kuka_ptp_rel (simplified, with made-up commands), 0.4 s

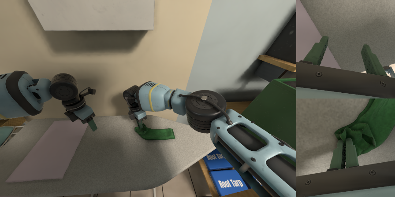R joints 107 -13 -110 48 -73 87 -69, 498 59 897, -19 -14 -97, -77 -59 24, 4. L joints 120 60 -102 117 94 -86 27, 425 285 1003, 0 0 -100, -49 -87 0, 66. Torso joints 464. Base. Head 2 40. Camera 161 3 1391, 76 2 -65, 3 -100 0

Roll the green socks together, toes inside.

R: PTP_REL {A1 5.35, A2 9.51, A3 0.88, A4 21.02, A5 -5.24, A6 -11.12, A7 6.68}
R: GRIP(0.0)
L: PTP_REL {A1 -0.04, A2 0.14, A3 -0.03, A4 0.08, A5 -0.04, A6 0.06, A7 -0.06}
